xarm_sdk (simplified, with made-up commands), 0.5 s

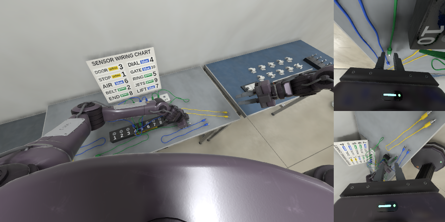R 447 -367 250, 22 65 -73, -54 -54 -64, 28. L 421 -140 29, 11 -56 -82, 98 19 0, 24. Base. Head 0 60. Camera 122 -4 707, 49 0 -87, 0 -100 0
right.set_servo_cartesian([446.8, -367.3, 249.6, -138.4, 13.8, -33.4])
right.set_gripper_position(220)
left.set_servo_cartesian([421.0, -139.6, 29.1, 179.8, 35.1, 101.0])
left.set_gripper_position(182)
base.move(0.0, 0.0, 0.0)
head.move(0.1, 60.2)

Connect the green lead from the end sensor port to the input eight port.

right.set_servo_cartesian([446.9, -367.4, 249.7, -138.5, 13.8, -33.4])
left.set_servo_cartesian([420.6, -139.7, 15.5, 179.9, 35.1, 101.0])
base.move(0.1, 0.1, 0.0)
head.move(0.0, 60.2)
